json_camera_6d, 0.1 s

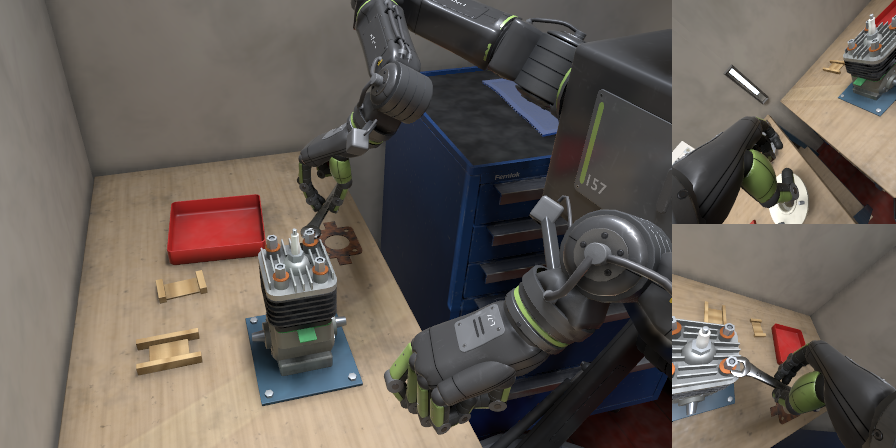R -16 -33 929, 0 80 60, -91 -25 33, 10, tips 15 34 124, 23 58 125, 7 59 125, -10 43 56, -22 42 51. L 104 176 571, 0 82 57, 100 0 -1, 18, tips 17 -23 106, 17 -70 108, 6 -44 74, -10 -40 66, -21 -39 60. Base. Camera 706, 0 -82 -57
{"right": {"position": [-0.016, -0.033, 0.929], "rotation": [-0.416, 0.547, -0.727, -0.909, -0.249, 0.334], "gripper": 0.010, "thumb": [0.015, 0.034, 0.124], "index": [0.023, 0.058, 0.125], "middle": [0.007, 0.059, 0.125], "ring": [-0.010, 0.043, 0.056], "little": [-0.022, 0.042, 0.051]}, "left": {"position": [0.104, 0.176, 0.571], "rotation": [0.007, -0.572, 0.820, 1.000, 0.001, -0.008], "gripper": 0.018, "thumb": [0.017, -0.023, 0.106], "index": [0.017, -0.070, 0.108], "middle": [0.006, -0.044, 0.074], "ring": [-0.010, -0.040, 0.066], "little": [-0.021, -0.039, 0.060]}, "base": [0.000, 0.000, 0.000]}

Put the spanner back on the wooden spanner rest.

{"right": {"position": [-0.016, -0.037, 0.932], "rotation": [-0.416, 0.547, -0.726, -0.909, -0.248, 0.334], "gripper": 0.000, "thumb": [0.016, 0.043, 0.122], "index": [0.023, 0.052, 0.124], "middle": [0.007, 0.054, 0.123], "ring": [-0.011, 0.042, 0.056], "little": [-0.021, 0.041, 0.051]}, "left": {"position": [0.104, 0.176, 0.571], "rotation": [0.007, -0.572, 0.820, 1.000, 0.001, -0.008], "gripper": 0.018, "thumb": [0.017, -0.023, 0.106], "index": [0.017, -0.070, 0.108], "middle": [0.007, -0.044, 0.074], "ring": [-0.010, -0.040, 0.066], "little": [-0.021, -0.039, 0.060]}, "base": [0.000, 0.000, 0.000]}
